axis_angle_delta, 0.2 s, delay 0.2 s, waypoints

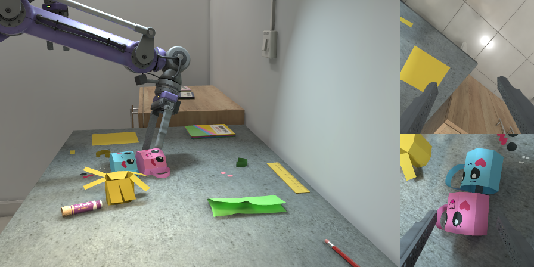R 408 -544 68, -50 -9 -86, 37 87 -31, 80. L 487 -43 304, 0 0 -100, 0 100 0, 80. Camera -308 -1241 354, 77 58 -25, 60 -80 0

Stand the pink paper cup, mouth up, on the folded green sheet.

right position: -0.2 -0.9 -2.4; rotation: -0.27 -0.58 0.77 0.7
left position: 0.0 0.0 0.0
